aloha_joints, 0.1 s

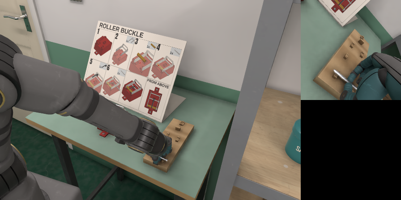R joints -77 -18 -130 130 46 14 -85, 335 -272 20, 0 0 -100, 96 -28 0, 0, tips 15 30 90, 16 45 92, 6 37 61. Torso joints 502. Base. Camera -126 -399 573, 77 27 -58, 33 -95 0
[-1.336, -0.322, -2.273, 2.263, 0.799, 0.247, -1.483, 0.00, 0.015, 0.030, 0.090, 0.016, 0.045, 0.092, 0.006, 0.037, 0.061, 0.502, 0.000, 0.000, 0.000]

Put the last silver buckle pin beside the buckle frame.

[-1.334, -0.269, -2.267, 2.260, 0.793, 0.290, -1.441, 0.00, 0.015, 0.031, 0.090, 0.016, 0.043, 0.091, 0.005, 0.037, 0.059, 0.502, 0.000, 0.000, 0.000]
